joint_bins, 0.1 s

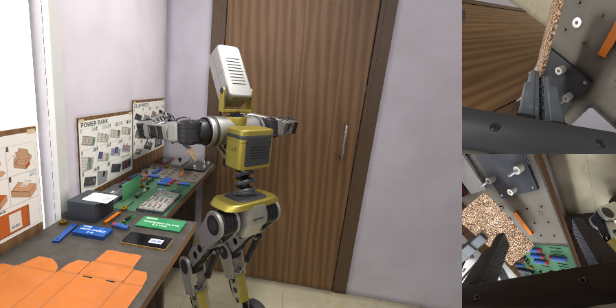R joints 79 72 -72 133 -89 68 -63, 373 -173 166, 28 43 -86, -76 -45 -47, 79. L joints 83 13 -80 60 -60 84 10, 484 -37 145, -35 -56 -75, 45 61 -65, 3. Torso joints 366. Base. Camera -975 825 515, 76 -61 -23, -61 -79 7

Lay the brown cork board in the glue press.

129 120 128 126 126 129 120 195 123 127 132 128 134 125 130 0 128 128 128 128
